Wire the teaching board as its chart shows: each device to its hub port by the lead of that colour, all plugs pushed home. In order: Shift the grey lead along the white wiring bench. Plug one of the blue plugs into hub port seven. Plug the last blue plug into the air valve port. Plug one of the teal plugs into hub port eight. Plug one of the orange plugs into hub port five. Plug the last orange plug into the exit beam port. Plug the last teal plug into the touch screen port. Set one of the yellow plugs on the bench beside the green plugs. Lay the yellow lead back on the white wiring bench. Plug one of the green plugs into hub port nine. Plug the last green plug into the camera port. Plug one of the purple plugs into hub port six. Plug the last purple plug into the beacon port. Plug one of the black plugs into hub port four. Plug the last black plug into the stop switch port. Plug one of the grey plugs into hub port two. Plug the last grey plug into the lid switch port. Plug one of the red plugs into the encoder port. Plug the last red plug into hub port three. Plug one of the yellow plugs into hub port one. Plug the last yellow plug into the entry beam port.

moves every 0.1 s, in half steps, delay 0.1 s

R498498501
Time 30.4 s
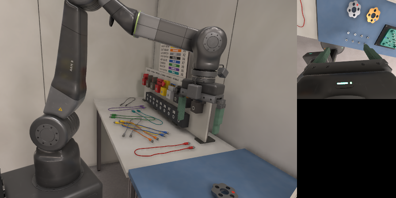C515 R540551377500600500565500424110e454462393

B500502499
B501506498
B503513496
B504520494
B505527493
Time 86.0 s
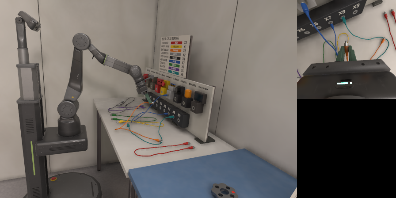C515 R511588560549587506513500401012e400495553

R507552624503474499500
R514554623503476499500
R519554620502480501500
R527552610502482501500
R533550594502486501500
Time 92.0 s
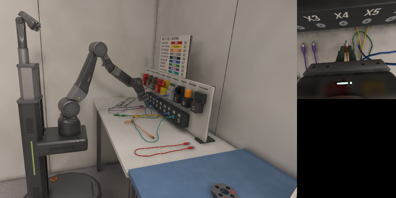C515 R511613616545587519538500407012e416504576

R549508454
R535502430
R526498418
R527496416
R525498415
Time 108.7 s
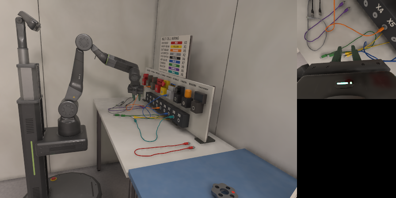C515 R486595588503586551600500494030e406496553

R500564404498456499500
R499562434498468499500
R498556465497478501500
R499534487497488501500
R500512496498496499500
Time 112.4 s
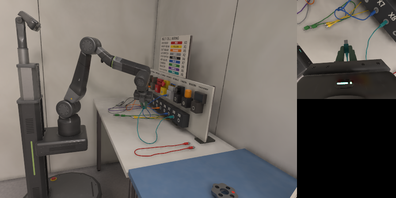C515 R505587537515587548595501468013e415499539

R573454408499556497500
R579460410498556499500
R590468414498554499500
R598474421501554498500
R607480431501550498500
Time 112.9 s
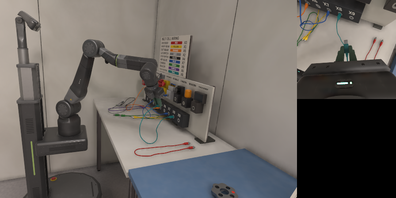C515 R528577512537587533566501425013e425504532

R613486444498546499500
R616496469498538499500
R610502492499530497500
R587504507499518497500
R560504516499508497500
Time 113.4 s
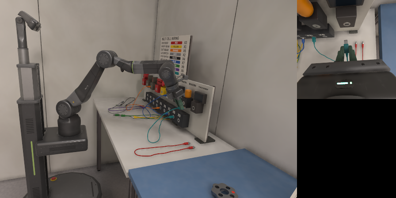C515 R558576504545587519539500408013e445519530

R531502514
hold
hold
hold
hold
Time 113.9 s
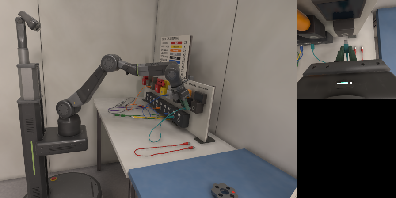C515 R562577505546587519538500407013e448521530

R510500508
R519500513500502500500
R520500514
R517498511
R518498509
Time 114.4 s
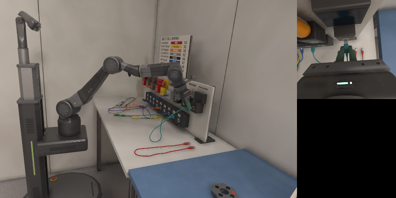C515 R566577507546587518537500407013e451524531

R518498509
R523500513
R525500514
R522500510
R514500507
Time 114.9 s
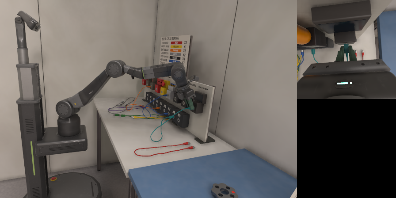C515 R569577509544588518537501407013e456529531

R507500505
R497500501
R496500500
hold
hold
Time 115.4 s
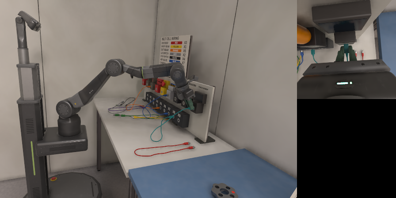C515 R569577509546587518537500407013e455527531

R499500504500498500516
hold
R497500503500500500500
hold
hold
hold
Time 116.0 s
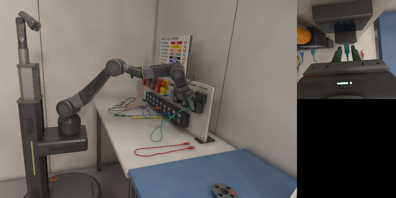C515 R569577509546587518537500407029e455527531

hold
hold
R477478493500500500522
R450460486
R418456480500502500500
R396468482500504500500
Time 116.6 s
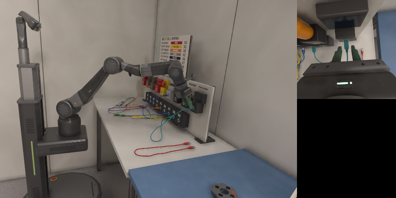C515 R564573507546587518537500407029e450523531

R377482497499506502500
R370500517499508502500
R377516544499510504500
R386524564499510504500
R399532582499512504500
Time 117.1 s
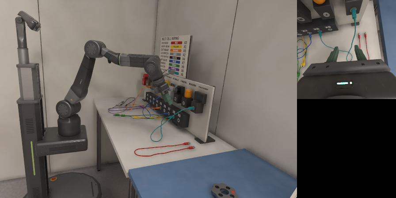C515 R532571509547587515531500405051e421502536

R406534591499514504500
R416534599499512504500
R425534604500512504500
R431532611500514504500
R436530615500514504500
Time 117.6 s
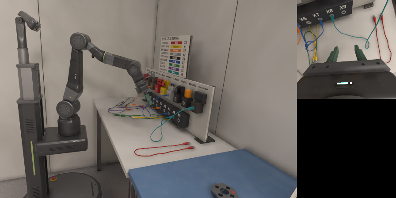C515 R506581537546589508517500401051e393493548

R440530616500512504500
R444532616500512504500
R450534618501512503500
R452540617501510503500
R459550604501508503500
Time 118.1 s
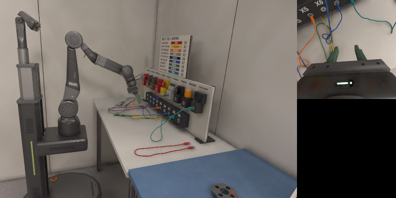C515 R492589566544590502506499400051e387492551

R467560588501506503500
R480562559502506501500
R491554531502504501500
R496532511
hold
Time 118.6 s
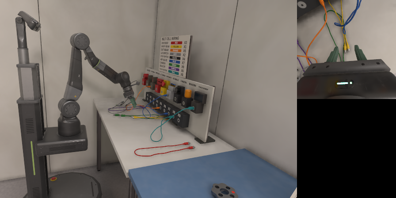C515 R484605587543590499500499400051e394494560

hold
hold
hold
hold
R501500498
R501500496
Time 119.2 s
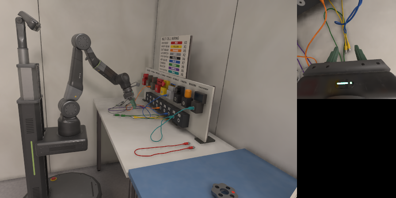C515 R484606587543591500500500400051e394494560

hold
hold
R500500500
hold
R506508500501498503478
R520524499501494509500
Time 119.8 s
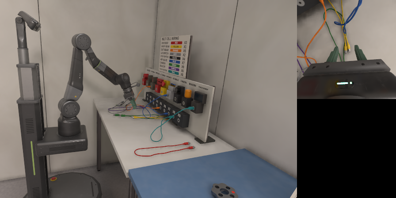C515 R485606587542591500501500400051e395494560

R532540499500492513500
R535554503498488516500
R527558502499490515500
R517554500
R509542499
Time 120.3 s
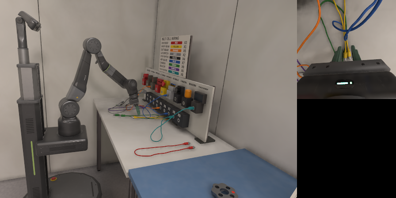C515 R492619587531595503508500400029e409499566

R503528499500500500500
R498516499500500500470
R498506499
hold
hold
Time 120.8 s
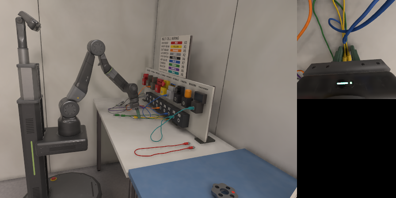C515 R493625587531595502508500400015e415501569

hold
hold
hold
hold
hold
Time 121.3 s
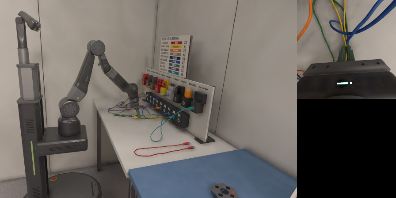C515 R493625587531595502508500400006e415501569

hold
R488480493500498500500
R473460486500496500500
R458448476500494500500
R448444468500492500500
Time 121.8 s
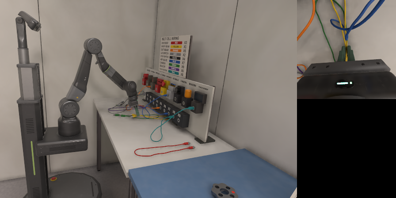C515 R490619585531595503510500401006e410499567

R443444459500490500500
R440446454500486500500
R447446448502484501500
R455442445499482502500
R460440442499482502500
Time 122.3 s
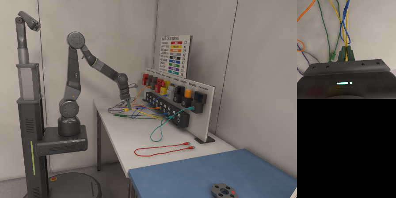C515 R475604573530595508522501403006e388493553

R464440442500480500500
R467440441500480500500
R467440439497480501500
R469440439497478501500
R473438441500478500500
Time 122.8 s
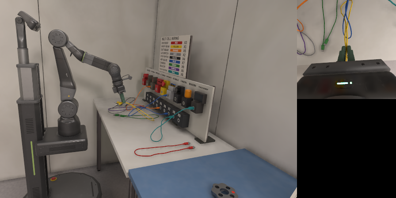C515 R464586555528595513543500410006e363492544

R476442444500480500500
R478450449497482501500
R482462461497486501500
R490472475500490500500
R494486487
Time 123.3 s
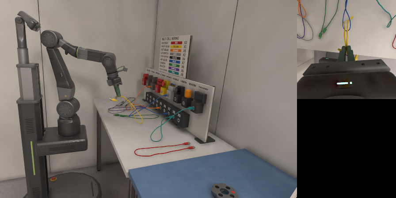C515 R459574543526595516555499416005e355494546

R504498501500500500500
hold
hold
hold
R500500500
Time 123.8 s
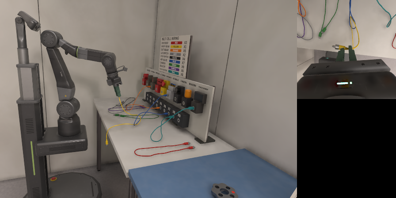C515 R459574543526595517555500416013e355494546

hold
hold
hold
hold
hold
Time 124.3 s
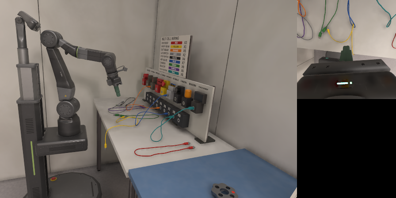C515 R459574543526595517555500416000e355494546

hold
hold
hold
hold
hold
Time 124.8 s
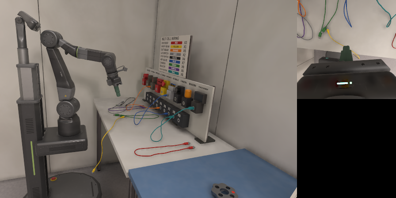C515 R459574543526595517555500416000e355494546

hold
hold
hold
hold
hold
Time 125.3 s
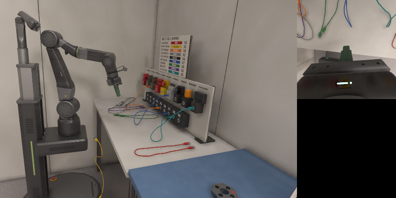C515 R459574543526595517555500416000e355494546

hold
hold
hold
hold
hold
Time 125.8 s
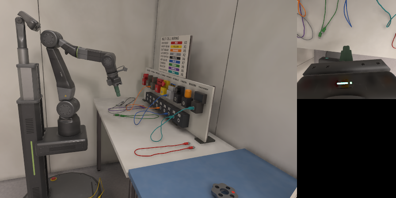C515 R459574543526595517555500416000e355494546

hold
hold
hold
hold
hold
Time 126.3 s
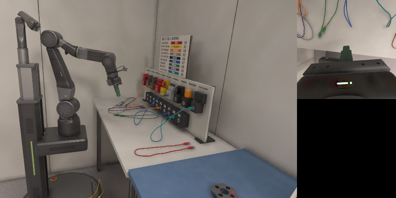C515 R459574543526595517555500416000e355494546

hold
hold
hold
R513502488496504505530
R529502473492508510500
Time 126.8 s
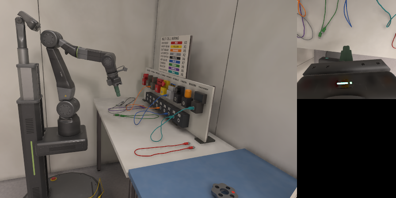C515 R459574543525595516554500416000e355494546

R541504460493512514500
R545504448491514518500
R548504439489516519500
R548504435489514519500
R540502438491512518500
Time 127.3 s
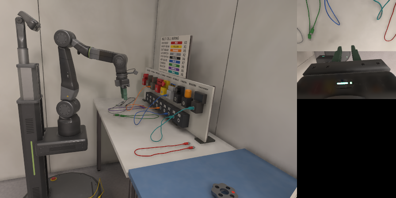C515 R472575527509599504543500410030e380492547

R532502448493510514500
R521502461494506511500
R512500473495504507500
R507500488
hold
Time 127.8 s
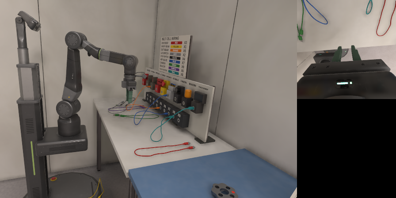C515 R478576517500600500537500407030e393493545

hold
R497498501
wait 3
R499498504
hold
hold
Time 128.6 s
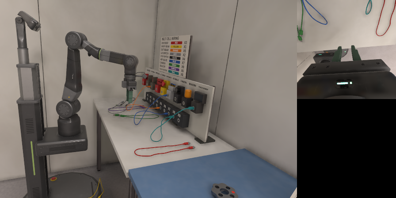C515 R478576518501600500537499407030e392493545

R498500499
hold
E507504
E528513
E558527
E591542
E619556
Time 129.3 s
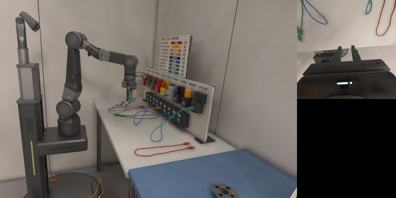C515 R478576518500600500537499407030e392493545

E638565
E647569
E644568
E630561
E606549
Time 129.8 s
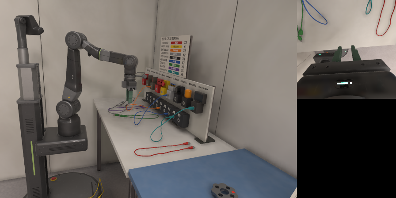C515 R478576518500600500537499407030e392493545

E572534
hold
hold
hold
hold
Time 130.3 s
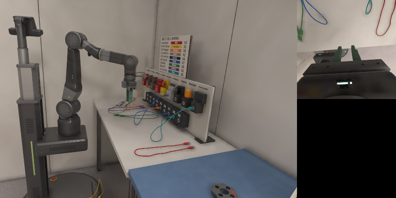C515 R478576518500600500537499407030e392493545

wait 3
B498500500
B491500500
B481499501
R494496500500500500500 B470498501
B460497501
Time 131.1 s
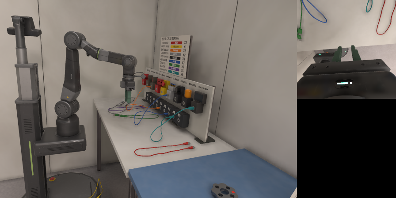C515 R473576516500600499538499407030e385493542

B451497501
R498500500 B444497502
B440497502
B437497502
B434496502
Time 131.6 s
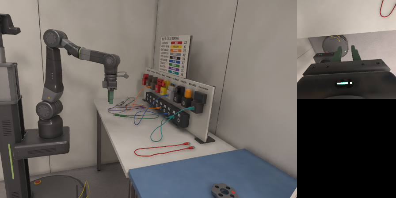C515 R446576504500600500538500408030e357493530

B434496502
B437497501
B441497501
B446497502
B453497502
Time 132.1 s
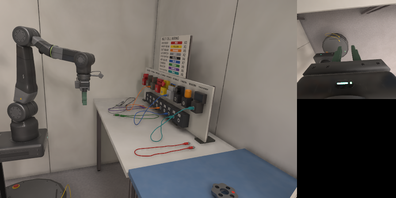C515 R414576491500600500539499408030e326493516

B461498501
B471498500
B482499500
B492500501
hold
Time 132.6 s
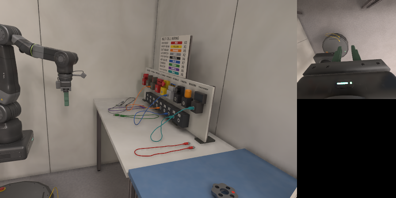C515 R399576484500600500539500408030e313493510

hold
hold
hold
R496520518500500500510
R493544538
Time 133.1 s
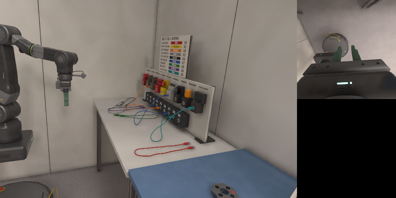C515 R399576485500600500539499408030e313493510

R489566558
R482584570
R478598579502496500500
R476606583502494500500
R474610583500492500500
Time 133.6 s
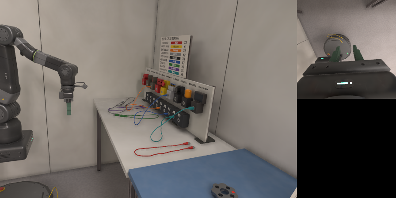C515 R396596500500600500540500408040e315493513

R472610583500490500500
R470610581500490502500
R468610581500490504500
R468612581498488506500
R468612579496488510500
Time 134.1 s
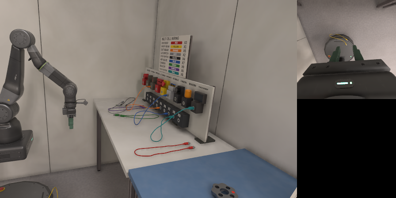C515 R388627523498600498548500412040e330497522

R468612577494488512500
R466614575492488514500
R464616573492486516500
R462616571492486516500
R462616571490486516500
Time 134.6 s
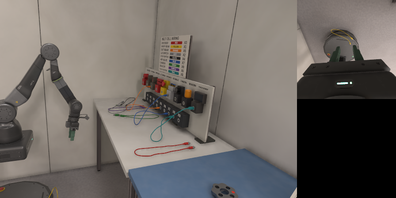C515 R378662546485598489559500419040e356520554

R462616569488488516500
R460616567488488516500
R458618565488488516500
R458618561490488514500
R457618557490488514500
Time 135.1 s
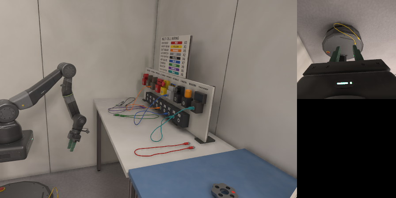C515 R368691563474593475568499426040e362546579

R455620555490490512500
R455620551490492510500
R459608543492494508500
R463592535494494508500
R471570525
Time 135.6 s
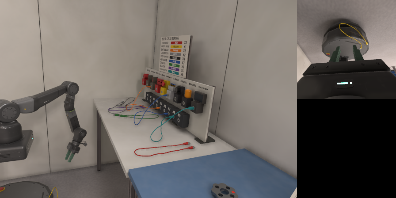C515 R356724578467586462574499433040e356582601

R480550515500498502500
R490524508
R496506502
R500498500500500500500
R500498498
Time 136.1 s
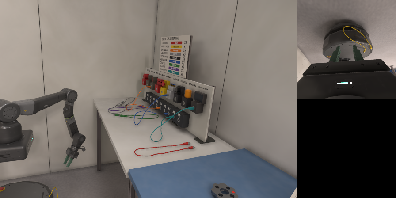C515 R351736582465585460576500435040e352595605

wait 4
R500498498
hold
hold
hold
R500502498
R500514498e500516500
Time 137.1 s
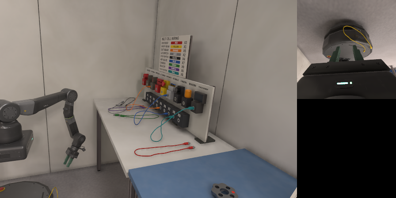C515 R351735582465585460576500435040e352595605

R500528500e500530500
R500540500e500542500
R500548500e500550500
R498552498e500552500
R500546498e500548500
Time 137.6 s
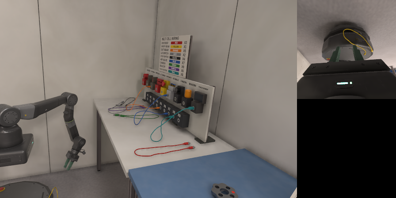C515 R351745582465585460576500435040e352604605

R500546500e500546500
R500540500e500542500
R500538498e500540500
R500538500e500540500
R500536500e500538500
